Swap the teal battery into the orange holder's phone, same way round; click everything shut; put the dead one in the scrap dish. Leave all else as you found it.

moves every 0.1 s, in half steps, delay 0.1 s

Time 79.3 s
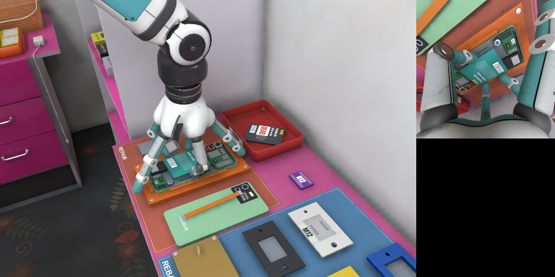C538 R481615383491600505453492588058t500463639i608465634m522531640r479530640l397466638e421484341

hold
R499500496500504500500t500502500
Rt500501500i502499498l498500498
Rl498500498
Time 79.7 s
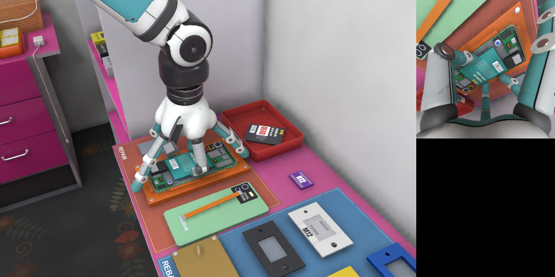C538 R481615382492600505458492590057t500465639i609464632m522530640r479530639l395466636e422484341

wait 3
R499498496
R501498496500502500500
hold
R501500496i502500498l497499498
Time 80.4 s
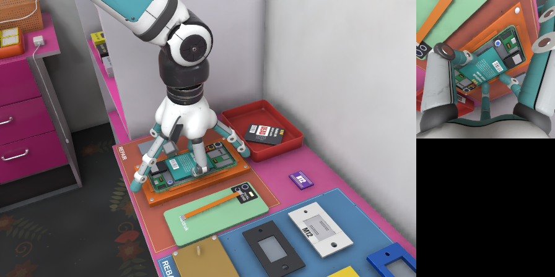C538 R482615382492600505458492591056t500464639i611464631m522530640r479529639l394466634e422484341

R504500497
Rl498499498
R502500498500500498500l498499498
R500502498499500494500i499500500
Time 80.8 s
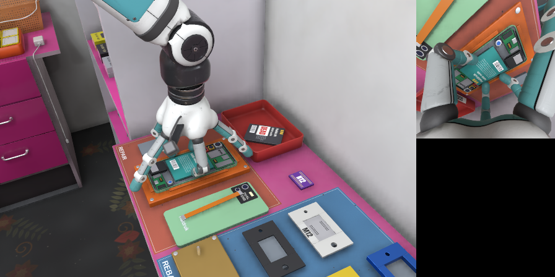C538 R482615382492600505459492591056t500465639i612464629m522530640r479529639l391465632e422484341

R500502498497500494500
R498502498497500494500
R498504498497500494500
hold
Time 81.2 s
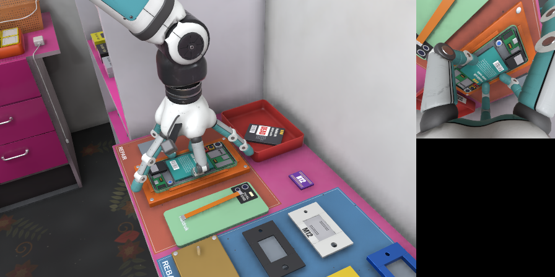C538 R482616382495600502459496591056t500465638i610464630m522530640r479530639l390464631e421484341

hold
Ri501500499m499498499r500497499l499500499
R497500496m500499500r500499500
Rt500500501i501500500m500500501r500500501l500500501
R499498496t500499501i501500500m501501501r500501501
R500496498t500498502m501501502r499501502l501500500
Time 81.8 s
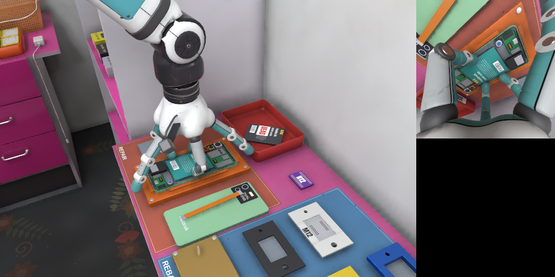C538 R482616382497600501459497591057t500466638i610464630m522530641r479530640l389464630e420484342

R498492498i499500500m501501502r499501502l501500500
R498490498t500496503i499500500m501501502r499501502
R498488498t500496504m500500501
R500486498t500497503i502499499m500501500r499501501l498500499
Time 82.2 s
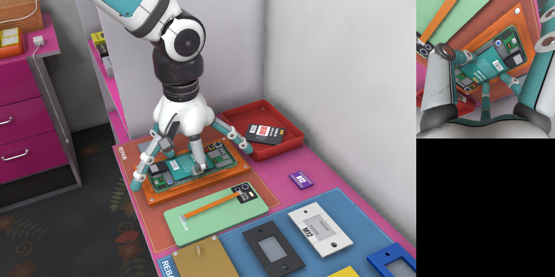C538 R482615382497600502459497591061t500462641i609465631m523532643r478532642l390464631e420483341

R500486498t500498501i500500501
R500490498i500500501m501501500l498500499
Ri501500500r499501500
Ri502499498
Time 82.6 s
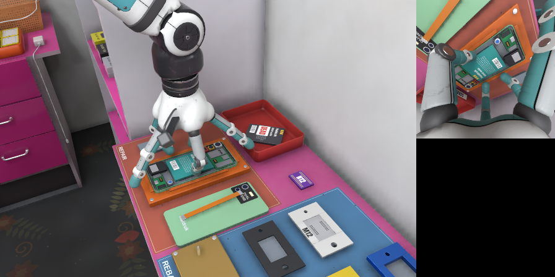C538 R482612382497600502459497591064t500460643i611464631m524533643r477532643l387464629e419482341

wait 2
R502496489500500498500t500503496m498498496r502497496
R506494480501500496500t500506492m496495492r504494492
R512486467504500487500t500509490m494492490r505492490
R516482456506500480500t500510493m494492493r506492493
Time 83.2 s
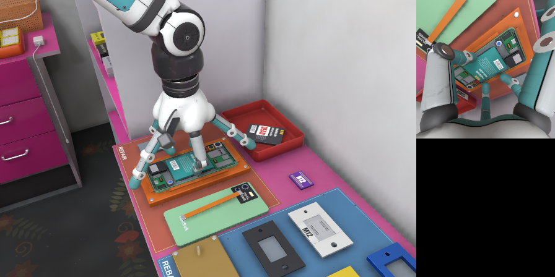C538 R483612380498600502458498591058t500463639i612463629m522530639r479530639l387464629e418482340

R522482443506502480500t500508497m494491497r506492497
R526490436504502487500m494492499r506491499
R530504435498502500500t500503500r504494500
R529516439494500511500t500503500m497495500r503496500
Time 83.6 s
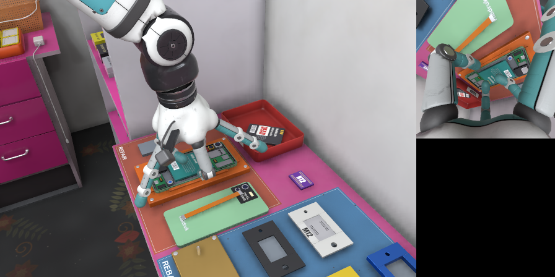C538 R488609369510599505459499591035t500473633i612463629m515520633r485520633l387464629e415477333

R525526448490500514500t500504500m497496500r503497500
R518526458492500512500t500504500
R511520471495500507500t500506500
R507512482t500502499m499498499r501499499
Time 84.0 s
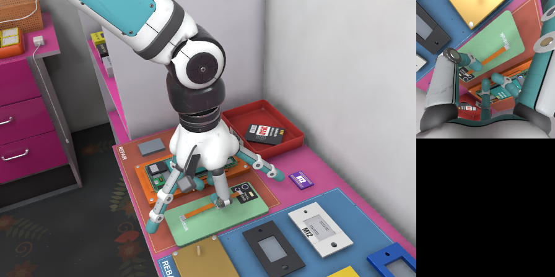C538 R493614358502600500459500591024t500477633i612463629m511515633r489516633l387464629e422482331

Rt500505496i499501502m497495496r503495496l503500502
Rt500502500i501500500m500500499r500499500l500499500
Rt500503499i498501502m499498499r501498499l501500501
Rt500505498i495501504m497497498r502496498l505502505
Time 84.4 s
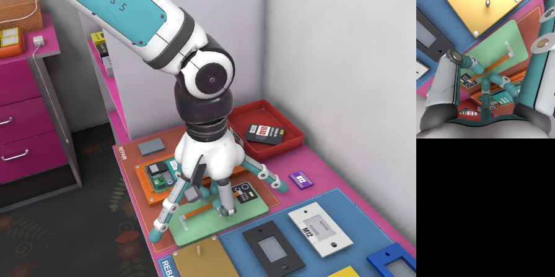C538 R494616356501600500459501591016t500482630i613464629m509512631r491513631l389464631e424483331

Rt500499501i500500499m501502501r499502501l499500499
Rt500498502i502499498m502503502
hold
hold
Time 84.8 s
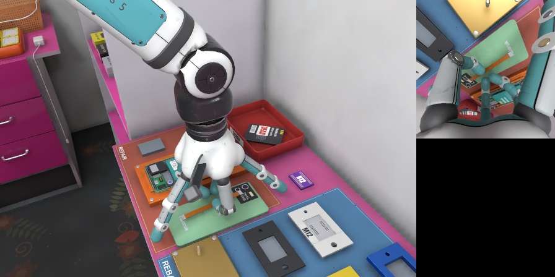C538 R494616356501600500459501591016t500483631i611464630m509513631r491513631l389464631e424483331

R498506498500498500500
R496512501500494502500
R494518503500492502500
R494518503502492500500
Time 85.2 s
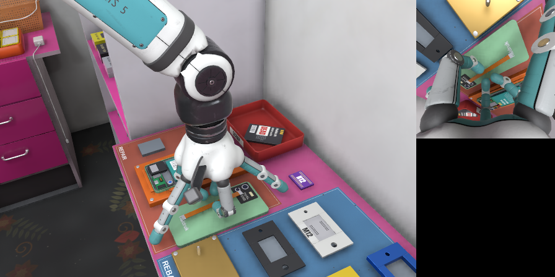C538 R494617357500600500457500590020t500482632i613463629m510514632r490515632l387463629e425484331

R496516501
R498508498
R500502498
hold
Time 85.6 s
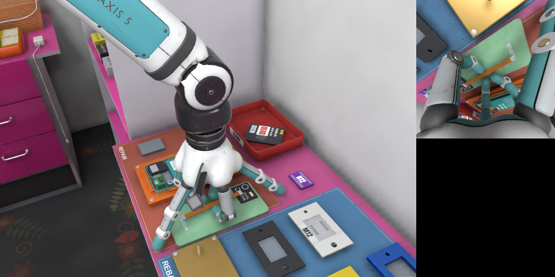C538 R493621357500600500454500589019t500482632i613463629m510514632r490515632l387463629e426485332

hold
R500502498t500503501m498498501r501498501
R498504498t500504501m497496501r502496501
R498502498t500504500
Rt500505500m497496500r503496500
Rt500505500m497496500r503496500
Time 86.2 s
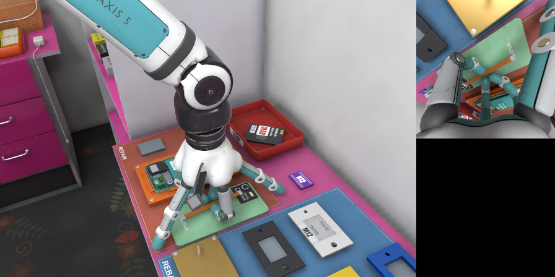C538 R493621358500600500454500589012t500486632i613463629m508511632r491512632l387463629e426485332

R499504496m497496500r503496500
Rt500499500m500499500r501500500
R499504496t500502498i498501502m499498498r501499498l502501502
Rt500503497i495502505m498498497r502498497l505502505
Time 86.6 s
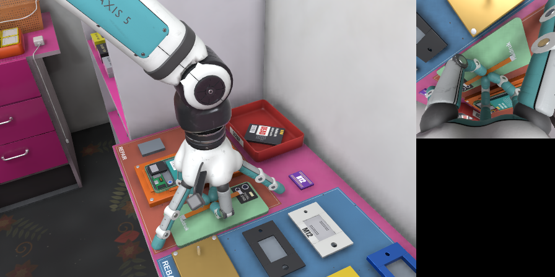C538 R493620358500600500454500589007t500489633i613463629m507509633r493509633l387463629e426485332

R499502496i494502505m498498498l506502505
Ri494502505l506502505
hold
Ri495502504l505502504
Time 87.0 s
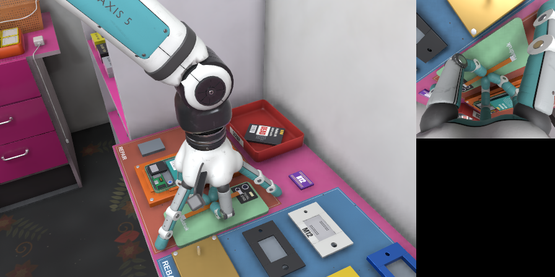C538 R493621358500600500454500589007t500489631i606466635m507509632r493510632l393466634e426485332

R497498496
R497494496t500502499i496501503l505501503
R500490498
R500486498l503501502
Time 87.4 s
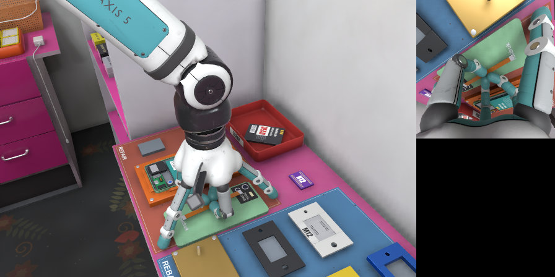C538 R493620357500600500454500589005t500490631i602467638m507508631r493509632l399467638e426485332

R496484501
R493484505
R490480512500502500500
R488474521
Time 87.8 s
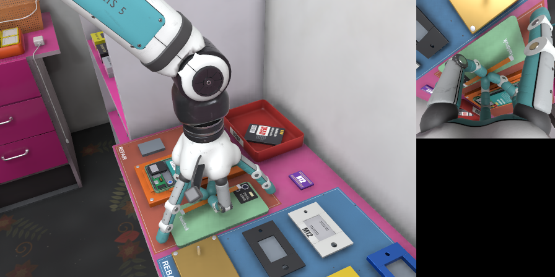C538 R492617359500600500454500589005t500490631i601467639m507508631r493509631l400468640e424483332

R480474532500504500500
R474478544500504502500
R469486551500504502500
R470494555500506500500
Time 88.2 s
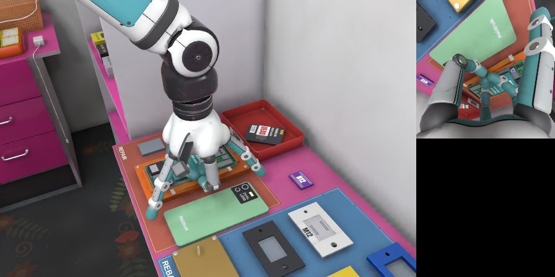C538 R488612367500600500457500590005t500490631i601467639m507508631r493509631l401468640e420481334

R473500548
R477502537502504500500
R484502523
R490500512
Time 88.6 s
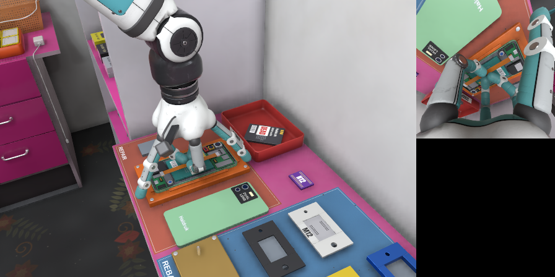C538 R483613377500600500460500592005t500490631i601467639m507508631r493509631l401468640e418481338

R494500503
hold
hold
R500498498
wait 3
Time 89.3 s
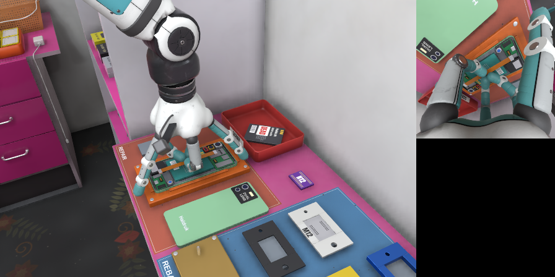C538 R482613378500600501460499592005t500490631i601467639m507508631r493509631l401468640e418481339

R499502496500502500500t500501500m498498498
R497508496
R498512498500502500500
R498514498500502500500
R498514498
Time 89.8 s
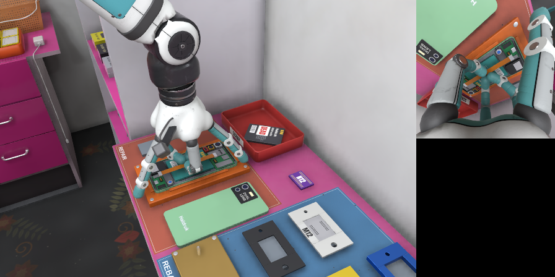C538 R482615378500600500461500592005t500490632i601467639m507508631r493509631l401468640e419482339

R497512496
R500508498
R500504498
hold
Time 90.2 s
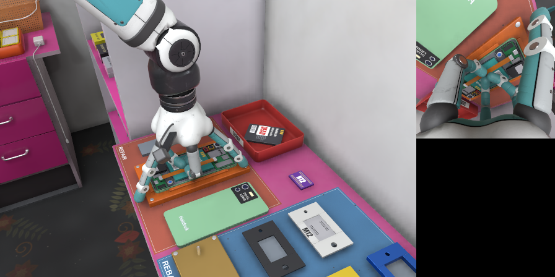C538 R482617378500600500462500592005t500490631i601467639m507508631r493509631l401468640e420483340

hold
Rm498499499r501499500
R498506498t500500501m500500501r500500501
R497504496t500499500m500501500r500501500
Rm501501500r499501500
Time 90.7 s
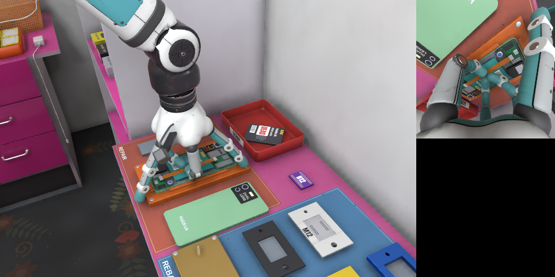C538 R482617378500600500462500592005t500490631i601467639m507508631r493509631l401468640e420483340

R499502496t500498500m501502500r499502500
Rt500497501
R498496498t500493501i501500499m503505501r496505501l499500500
R498490498t500489501i506498495m506509501r494509501l495498496
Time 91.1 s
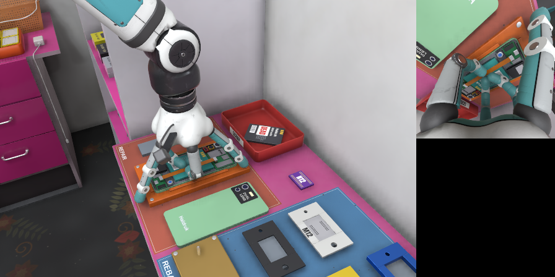C538 R482618378500600500462500592008t500489631i601467639m508509631r493510631l400468640e420483340

Rt500491501i509497493m505507501r495507501l490496492
Rt500496501i509497493m503504501r498504501
Ri506498495m500501501r500501501l492497493
Ri503499497
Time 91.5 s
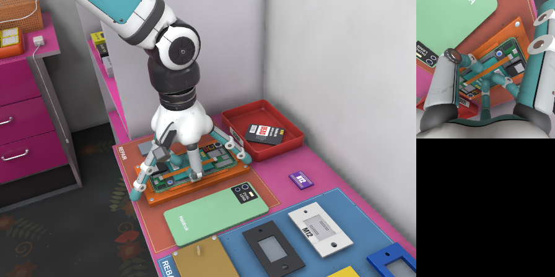C538 R482617378500600500462500592026t500478632i609464632m513517632r487517632l393465634e419482340

Rl497499497
Ri503499497
hold
hold
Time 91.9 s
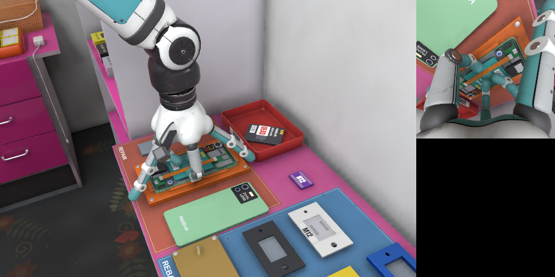C538 R482617378500600500462500592026t500479632i610464631m512517633r488518633l388463629e419482340

R500494498l499500500
R499492496
R501492494498500498500
R502492489498498498500
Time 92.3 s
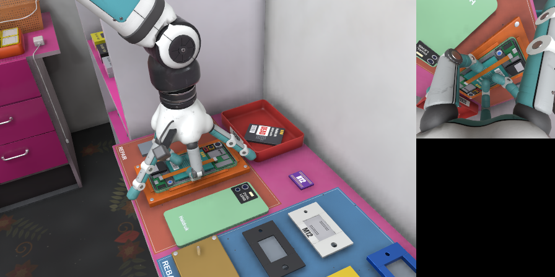C538 R482616377500600500462500592026t500479632i612464630m512517633r488518633l387463629e419482340

R505494485495496497500
R506496480493496497500
R505498485495496497500
R504498489
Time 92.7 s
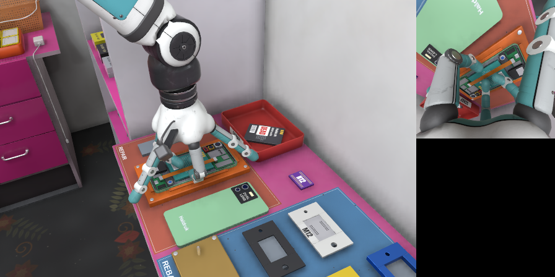C538 R483615375502600496459504591026t500479632i612464630m512517633r488517633l387463629e419482339

R502502491498498498500
R501506496
R500508498500500500500
hold
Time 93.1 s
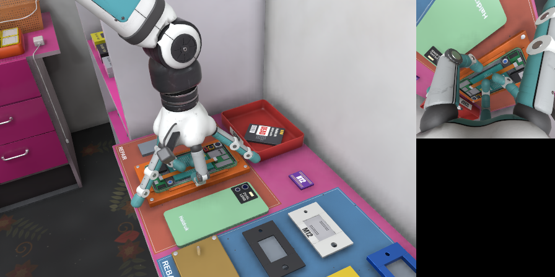C538 R484616374503600495458506591026t500479632i612464630m512517633r488517633l387463629e419482339

R497502496
hold
R497502496500502500500
hold
Rm501501501r500500501
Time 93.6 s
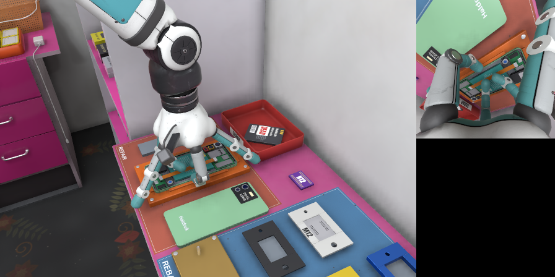C538 R484616374503600496459505591025t500479632i612464630m512516632r488517632l387463629e419482340

R499504496500502500500
R499506496
R499508496r499500501
R497510496
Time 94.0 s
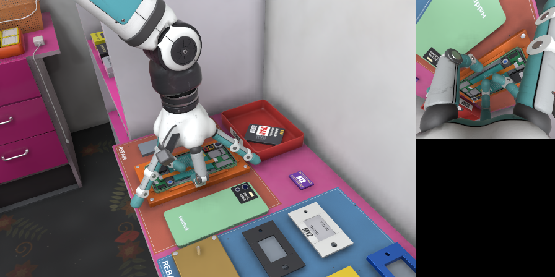C538 R484617374503600496460505591025t500479632i612464630m513516632r488517632l387463629e420482340

R497512496m500502502
R499512496
R499512494498500500500r499501503
Rm500503503r498502503
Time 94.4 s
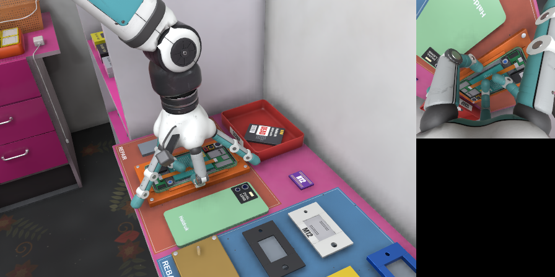C538 R484617374503600496460505591025t500479632i612464630m513516631r488516631l387463629e420483340

hold
Rm500503504r498502504
hold
Rt500498500m501505504r496504504
R499506494t500494500m504509504r493508504
R499500496t500491500m507514504r490512504
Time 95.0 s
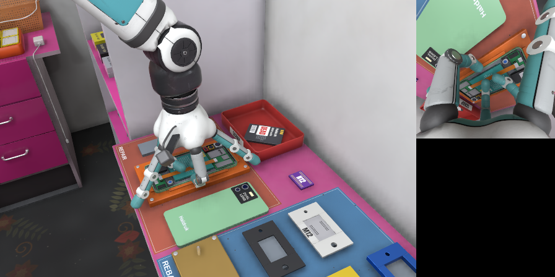C538 R484617374502600496460505591025t500479633i612464630m513516631r488516631l387463629e420483340

R499494496t500489502m511518506r487516505
R498490498t500489507m514520510r485519509
R496486499t500490510m515521512r485521512
R497484496t500490511m512515511r490515511
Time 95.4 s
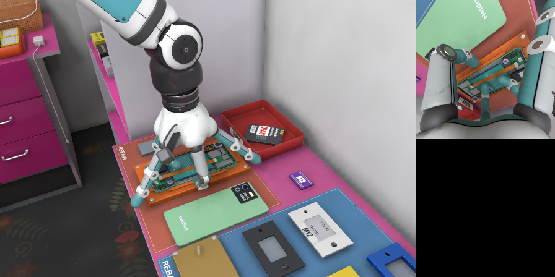C538 R484616373502600496460505591056t500466635i612464630m520530636r477530636l387463629e419482339

R500486492t500490507m513516509r489516509
R504488487502500500500t500489504m512514505r490514505
R508482476505500493500t500491501m510512502r492512502
R514474467510500486500t500494500m506506500r500500499
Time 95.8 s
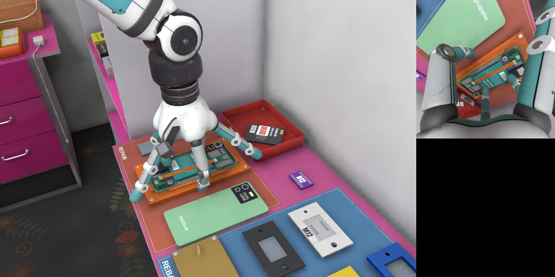C538 R485612373502600496460504591095t500453646i612464630m534549649r464549649l387463629e418481338

R519472460511500484500t500497500m496493499r506492498
R520480457510500488500m493489498r507490498
R522496457504500499500m493490498
R525510459498500511500
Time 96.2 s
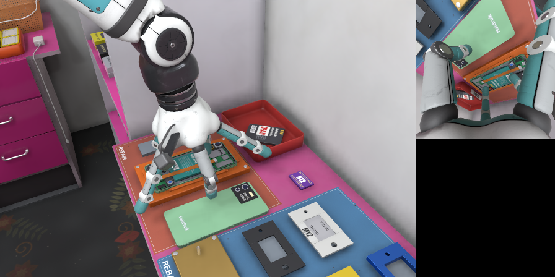C538 R488608365512599503460502592097t500447647i612464630m535548648r466546647l387463629e413476331

R523522463493500518500
R520522466493500516500m499499500r501499500
R514516475496500509500
R507510482
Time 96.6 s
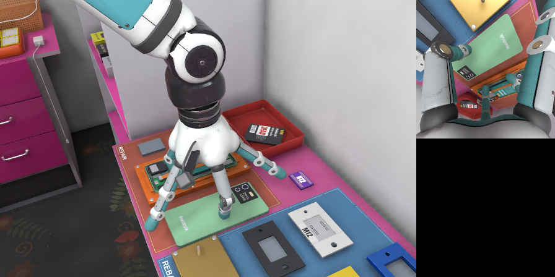C538 R493612357502600500460501592091t500447647i612464630m532544647r468544647l387463629e421480330

hold
R499500496500500500500
hold
hold
hold
